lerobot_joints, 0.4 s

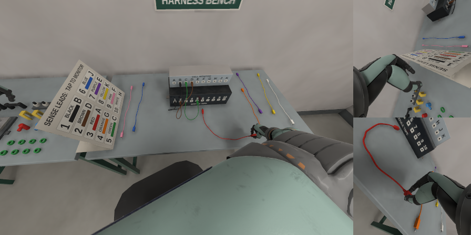R joints -46 19 38 124 60 -64 1, 126 -533 49, -5 -16 -99, 96 -29 0, 0, tips 12 30 105, 14 50 105, 6 37 57. L joints 66 87 -51 105 112 -69 7, 499 325 353, 17 18 -97, -72 70 0, 15, tips 13 -20 104, 13 -59 105, 5 -36 62. Torso joints 359. Base. Head -26 55. Camera 70 -32 627, 49 -25 -83, -44 -90 1
{"right_j1.pos": -46.0, "right_j2.pos": 18.8, "right_j3.pos": 37.6, "right_j4.pos": 123.8, "right_j5.pos": 60.1, "right_j6.pos": -64.0, "right_j7.pos": 1.2, "right_grip.pos": 0, "right_thumb_x.pos": 12.3, "right_thumb_y.pos": 30.3, "right_thumb_z.pos": 104.8, "right_index_x.pos": 13.5, "right_index_y.pos": 50.0, "right_index_z.pos": 105.3, "right_middle_x.pos": 5.7, "right_middle_y.pos": 36.5, "right_middle_z.pos": 56.8, "left_j1.pos": 66.3, "left_j2.pos": 87.3, "left_j3.pos": -50.9, "left_j4.pos": 105.3, "left_j5.pos": 112.2, "left_j6.pos": -68.6, "left_j7.pos": 6.5, "left_grip.pos": 19, "left_thumb_x.pos": 13.4, "left_thumb_y.pos": -19.8, "left_thumb_z.pos": 103.9, "left_index_x.pos": 12.8, "left_index_y.pos": -58.6, "left_index_z.pos": 105.2, "left_middle_x.pos": 5.3, "left_middle_y.pos": -36.0, "left_middle_z.pos": 62.3, "t1.pos": 358.6, "forward.pos": 0.0, "left.pos": 0.0, "turn_left.pos": 0.0, "pan.pos": -26.2, "tilt.pos": 55.0}

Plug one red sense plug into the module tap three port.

{"right_j1.pos": -48.7, "right_j2.pos": 31.4, "right_j3.pos": 44.0, "right_j4.pos": 111.7, "right_j5.pos": 82.5, "right_j6.pos": -61.0, "right_j7.pos": -17.0, "right_grip.pos": 0, "right_thumb_x.pos": 13.3, "right_thumb_y.pos": 45.3, "right_thumb_z.pos": 99.8, "right_index_x.pos": 15.4, "right_index_y.pos": 36.1, "right_index_z.pos": 100.3, "right_middle_x.pos": 5.7, "right_middle_y.pos": 36.5, "right_middle_z.pos": 53.8, "left_j1.pos": 66.4, "left_j2.pos": 87.2, "left_j3.pos": -50.9, "left_j4.pos": 105.3, "left_j5.pos": 112.1, "left_j6.pos": -68.6, "left_j7.pos": 6.6, "left_grip.pos": 19, "left_thumb_x.pos": 12.9, "left_thumb_y.pos": -19.2, "left_thumb_z.pos": 104.6, "left_index_x.pos": 13.3, "left_index_y.pos": -58.2, "left_index_z.pos": 105.4, "left_middle_x.pos": 5.3, "left_middle_y.pos": -36.6, "left_middle_z.pos": 62.1, "t1.pos": 358.8, "forward.pos": 0.0, "left.pos": -0.1, "turn_left.pos": 0.0, "pan.pos": -26.3, "tilt.pos": 55.0}
